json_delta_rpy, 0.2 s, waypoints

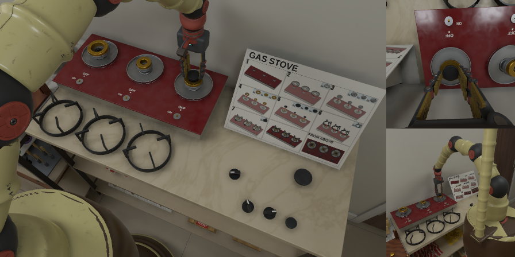R 743 -59 1007, -1 0 -100, 1 100 0, 44. Base. Camera 111 -328 1790, 46 20 -87, 38 -92 -1

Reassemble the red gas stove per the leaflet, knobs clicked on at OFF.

{"arm": {"position": {"x": 0.6, "y": 0.4, "z": -8.0}, "rotation": {"roll": 0.0, "pitch": -0.1, "yaw": 0.0}, "grip": 0.26}}
